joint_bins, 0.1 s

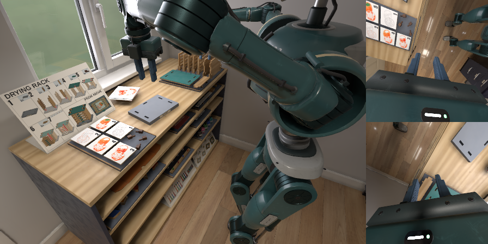R joints 19 99 -25 89 110 -81 58, 367 -539 248, 8 19 -98, 89 42 16, 42. L joints 125 20 -113 82 -51 83 -48, 482 67 387, -3 -10 -99, -98 20 1, 34. Torso joints 481. Base. Camera 240 633 654, 18 -78 -60, -98 -21 -2

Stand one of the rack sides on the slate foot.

129 112 135 116 114 117 145 96 133 129 119 131 136 122 159 78 128 128 128 128
